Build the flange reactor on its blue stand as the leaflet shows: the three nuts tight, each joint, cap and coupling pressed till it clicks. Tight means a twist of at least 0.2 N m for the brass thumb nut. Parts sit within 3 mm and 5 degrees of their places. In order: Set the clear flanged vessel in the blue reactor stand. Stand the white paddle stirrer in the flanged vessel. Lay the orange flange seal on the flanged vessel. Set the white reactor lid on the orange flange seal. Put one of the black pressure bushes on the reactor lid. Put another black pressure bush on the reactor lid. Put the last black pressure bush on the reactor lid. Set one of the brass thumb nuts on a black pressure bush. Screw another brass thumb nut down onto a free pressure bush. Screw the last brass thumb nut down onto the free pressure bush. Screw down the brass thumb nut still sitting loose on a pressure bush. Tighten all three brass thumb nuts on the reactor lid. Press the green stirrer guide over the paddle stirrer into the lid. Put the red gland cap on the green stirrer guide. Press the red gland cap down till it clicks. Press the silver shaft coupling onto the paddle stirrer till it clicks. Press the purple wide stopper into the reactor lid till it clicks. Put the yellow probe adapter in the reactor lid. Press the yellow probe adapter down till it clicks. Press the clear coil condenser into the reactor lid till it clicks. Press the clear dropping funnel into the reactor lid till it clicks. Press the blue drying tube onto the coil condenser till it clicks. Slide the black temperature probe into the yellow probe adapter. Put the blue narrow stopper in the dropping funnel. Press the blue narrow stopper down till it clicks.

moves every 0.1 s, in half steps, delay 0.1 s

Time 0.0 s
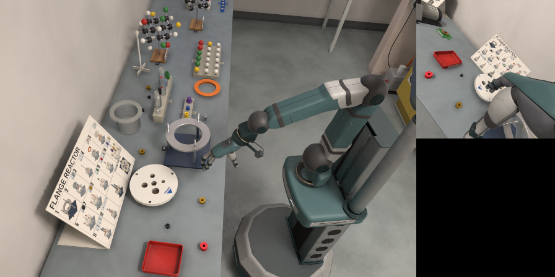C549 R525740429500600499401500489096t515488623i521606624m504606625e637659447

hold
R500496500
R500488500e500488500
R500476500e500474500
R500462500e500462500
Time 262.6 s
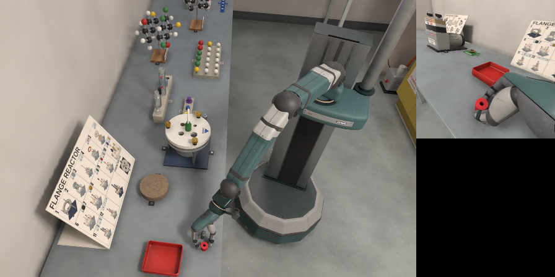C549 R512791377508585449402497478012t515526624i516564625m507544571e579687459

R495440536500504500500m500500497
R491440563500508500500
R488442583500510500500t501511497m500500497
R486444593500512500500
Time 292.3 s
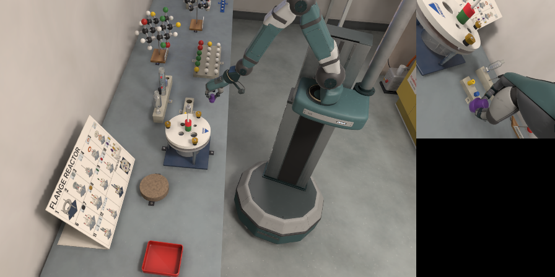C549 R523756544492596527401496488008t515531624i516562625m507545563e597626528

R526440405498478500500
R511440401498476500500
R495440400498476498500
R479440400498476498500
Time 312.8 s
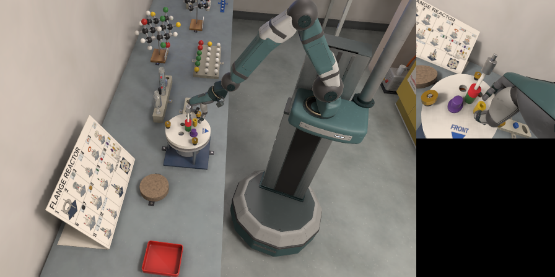C549 R500748499488597478406496533017t515525624i516569625m506544570e587627502

R517488494m500500502
R524494491m500500502
R526498492500498502500m500500502
R517502492
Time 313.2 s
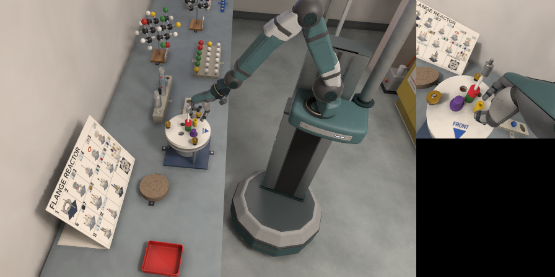C549 R504745497488597478406496533016t515525624i515569625m506544573e590625501

hold
R500500498m500500501
hold
R500500500
R500508500
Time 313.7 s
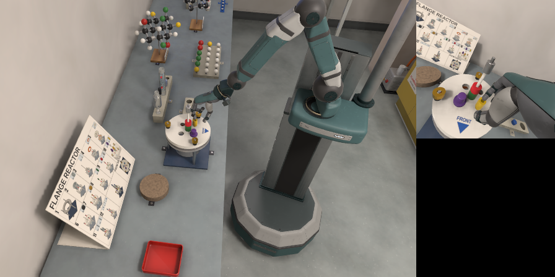C549 R506746497487597478405495532016t515525624i515569625m506544574e591625501

R500518500
R500522500
R500524500
R500530500
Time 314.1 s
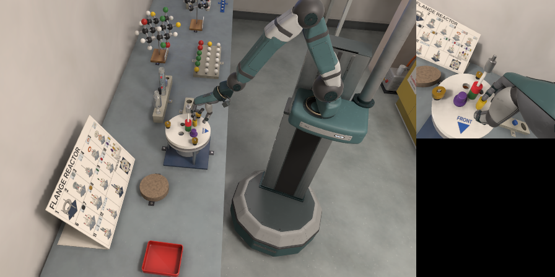C549 R505747497486597478406494532016t515525624i516568625m506544574e588626501

R500536498
R502542498i498501501
R503546496i498503502
R505546497i497504502
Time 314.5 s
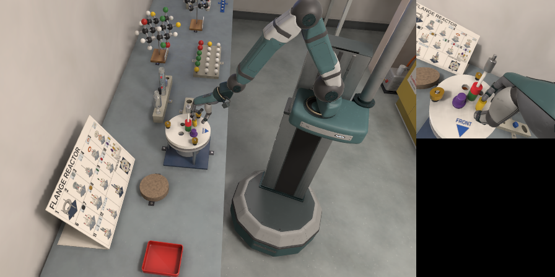C549 R504748497483596478406491532014t515525624i517565623m506544574e587627501

R494504499500500500500t500499501i497508503
Ri497510503
Rt500499500i497511502
R500508500i498511502
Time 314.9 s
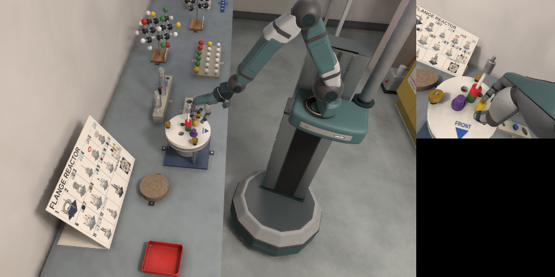C549 R503747497481596478406489532015t515524625i515565625m506544574e587626501

Ri498511502
R498508500i498512502
R498506500i498513501
R498504498
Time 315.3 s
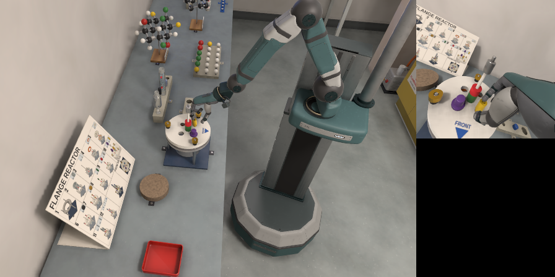C549 R503747497482596478406490532017t515524624i515567625m506544574e588626501

R498504498i498513501
R500502500i499513501
R500500500i499513501
R498500500
R500500500i499505500
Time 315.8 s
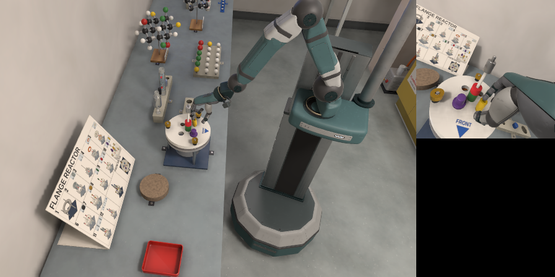C549 R504747497482596478406490532022t515524624i514577626m506544574e588626501

R506492499i501493499
R504490503i501491499
R485496508500502500500i501492499
R472506510
